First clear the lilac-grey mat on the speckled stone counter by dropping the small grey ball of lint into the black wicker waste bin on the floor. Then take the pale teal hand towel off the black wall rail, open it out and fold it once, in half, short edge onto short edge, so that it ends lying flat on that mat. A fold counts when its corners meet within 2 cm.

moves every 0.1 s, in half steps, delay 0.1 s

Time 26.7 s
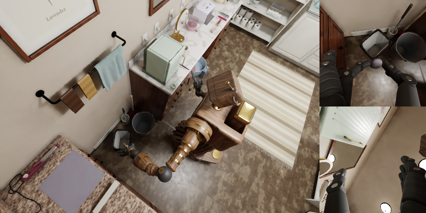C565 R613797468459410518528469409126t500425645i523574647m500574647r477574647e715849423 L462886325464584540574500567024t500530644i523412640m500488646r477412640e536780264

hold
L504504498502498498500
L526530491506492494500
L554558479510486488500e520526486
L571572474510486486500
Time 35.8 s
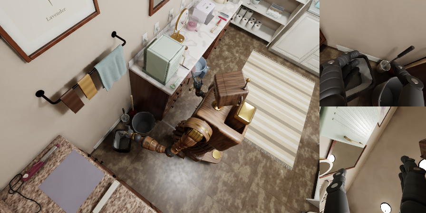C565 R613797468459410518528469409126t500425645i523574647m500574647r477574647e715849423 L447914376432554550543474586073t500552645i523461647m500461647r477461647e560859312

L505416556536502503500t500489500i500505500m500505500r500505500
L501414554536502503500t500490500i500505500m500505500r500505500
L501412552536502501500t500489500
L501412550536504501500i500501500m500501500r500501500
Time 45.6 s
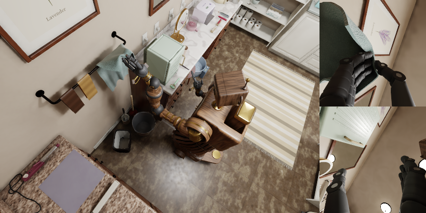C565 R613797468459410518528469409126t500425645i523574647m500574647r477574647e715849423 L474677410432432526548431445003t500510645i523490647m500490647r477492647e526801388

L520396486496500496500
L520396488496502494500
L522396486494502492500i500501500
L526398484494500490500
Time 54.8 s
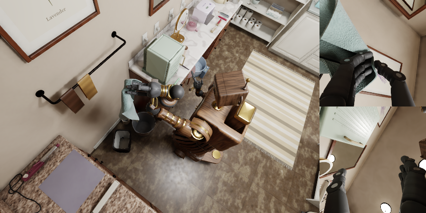C565 R613797468459410518528469409126t500425645i523574647m500574647r477574647e715849423 L480668352401484496516411457002t500511646i523491647m500491648r477492647e512758367

L465592465486482498500
L465590463486480496500
L465590465484478492500
L465592465482478490500
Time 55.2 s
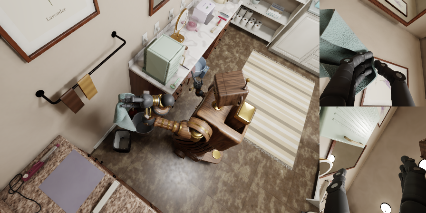C565 R613797468459410518528469409126t500425645i523574647m500574647r477574647e715849423 L472688344403484485520407469002t500511646i523491647m500491648r477492647e506780355

L463592465480476488500
L463590465480476486500
L463590467482476484500
L463590467486474484500
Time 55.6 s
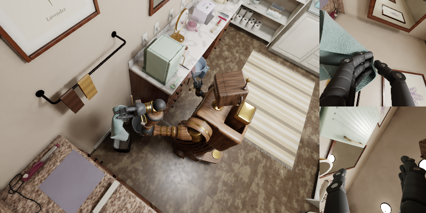C565 R613797468459410518528469409126t500425645i523574647m500574647r477574647e715849423 L464709336405489470516402486002t500511646i523491647m500491648r477492647e506799340

L461590467488474484500
L461590465490476484500
L461588465494476486500
L459588465496476490500
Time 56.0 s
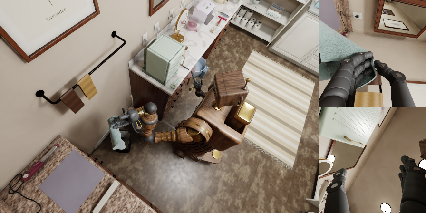C565 R613797468459410518528469409126t500425645i523574647m500574647r477574647e715849423 L456729329411496454506400498002t500511646i523491647m500491648r477492647e510812328

L457590467498478494500
L457590467500480496500
L457588465500480496500
L457588465500482498500
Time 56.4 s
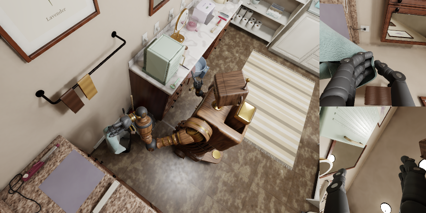C565 R613797468459410518528469409126t500425645i523574647m500574647r477574647e715849423 L447749321420500440500400500002t500511646i523491647m500491648r477493647e516822317

L457588465502484498500
L457588465502484498500
L457586465500486498500
L461582467500488498500
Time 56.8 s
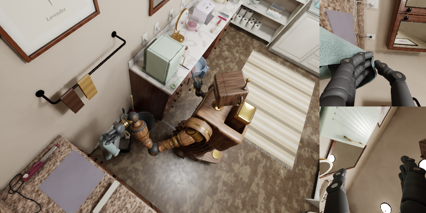C565 R613797468459410518528469409126t500425645i523574647m500574647r477574647e715849423 L437768313429501429499400500002t500511646i523491647m500491648r477493647e522827310

L465570469500490498500
L471558471500492500500
L477546472500494502500
L482536474500494502500
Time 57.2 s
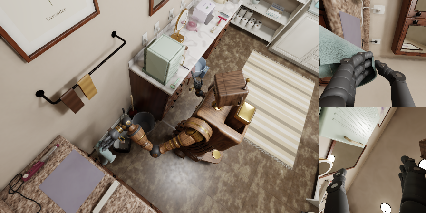C565 R613797468459410518528469409126t500425645i523574647m500574647r477574647e715849423 L429785306435501424498400500002t500511646i523491647m500491648r477493647e525830307

L486528478500494502500
L492516488
hold
hold
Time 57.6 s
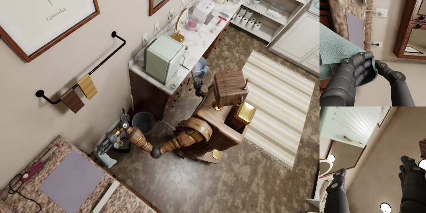C565 R613797468459410518528469409126t500425645i523574647m500574647r477574647e715849423 L426791301438500422500400500002t500511646i523491647m500491648r477493647e526831306

hold
L500498500
hold
hold
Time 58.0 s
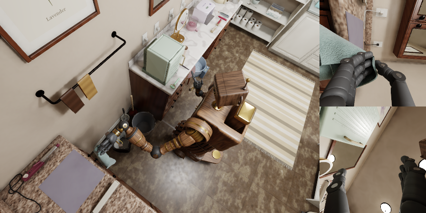C565 R613797468459410518528469409126t500425645i523574647m500574647r477574647e715849423 L426791301438500422500400500002t500511646i523491647m500491648r477493647e526831306

hold
hold
hold
hold
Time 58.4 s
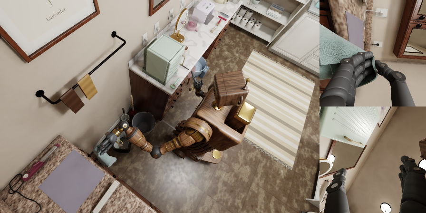C565 R613797468459410518528469409126t500425645i523574647m500574647r477574647e715849423 L426791301438500422500400500002t500511646i523491647m500491648r477493647e526831306

hold
hold
hold
hold
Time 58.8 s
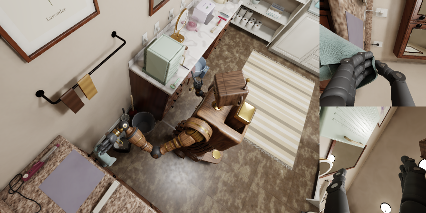C565 R613797468459410518528469409126t500425645i523574647m500574647r477574647e715849423 L426791301438500422500400500002t500511646i523491647m500491648r477493647e526831306

hold
hold
hold
hold
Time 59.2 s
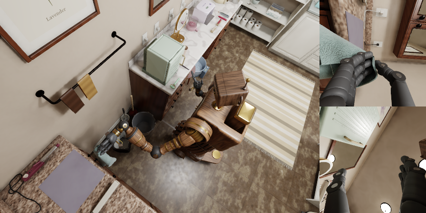C565 R613797468459410518528469409126t500425645i523574647m500574647r477574647e715849423 L426791301438500422500400500002t500511646i523491647m500491648r477493647e526831306

hold
hold
hold
hold
